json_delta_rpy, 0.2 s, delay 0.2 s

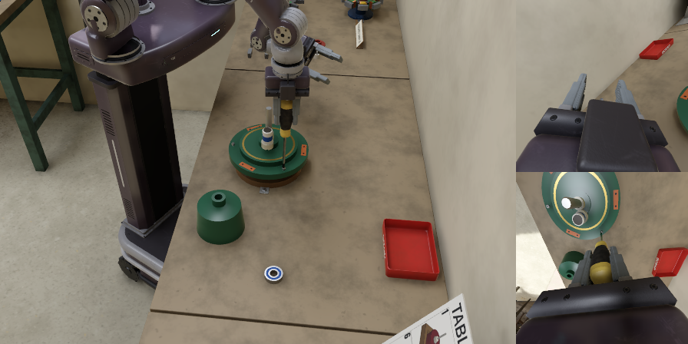R 491 -93 222, 0 0 -100, 82 57 0, 30. L 463 164 214, 100 -6 -7, -9 -76 -64, 56. Base. Camera 1015 -925 944, -44 60 -67, 81 58 -1

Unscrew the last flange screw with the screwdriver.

{"right": {"position": {"x": 0.1, "y": -0.4, "z": -2.9}, "rotation": {"roll": -0.5, "pitch": -0.3, "yaw": -12.7}, "grip": 0.22}}
